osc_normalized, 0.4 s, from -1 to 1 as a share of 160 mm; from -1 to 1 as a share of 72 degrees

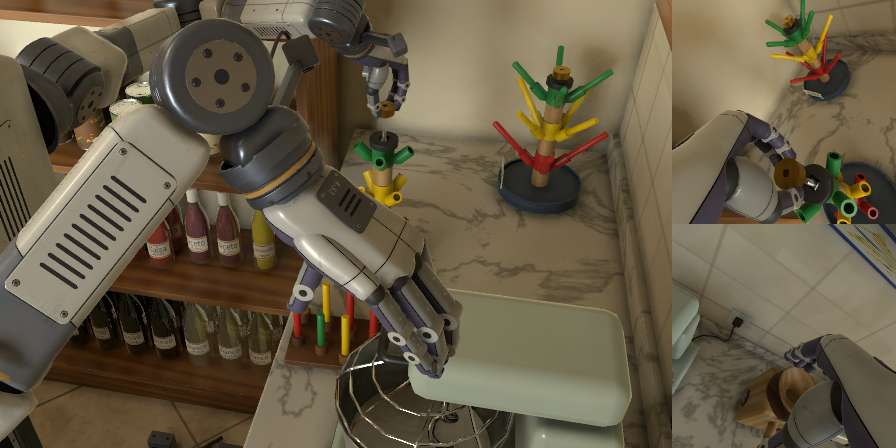R 619 -87 555, 0 0 -100, 100 0 0, 96, tips 15 -12 123, 21 106 124, 4 106 125, -13 107 122, -28 104 102. L 420 588 339, 0 0 -100, -36 -93 0, 25, tips 15 -27 124, 24 -66 126, 6 -67 125, -10 -43 56, -22 -41 51. Base. Camera 740 -461 969, -28 72 -63, 93 36 -1

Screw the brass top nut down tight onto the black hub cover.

[0.000, 0.000, 0.000, 0.000, 0.000, 0.000, -1.00, 0.000, 0.000, 0.000, 0.000, 0.000, 0.000, 0.000, 0.000, 0.000, 0.000, 0.000, 0.000, 0.000, 0.000, 0.000, -0.002, -0.001, -0.067, 0.000, -0.013, 0.000, 0.78, 0.000, 0.000, 0.000, 0.000, 0.000, 0.000, 0.000, 0.000, 0.000, 0.000, 0.000, 0.000, 0.000, 0.000, 0.000, 0.000, 0.000, 0.000]
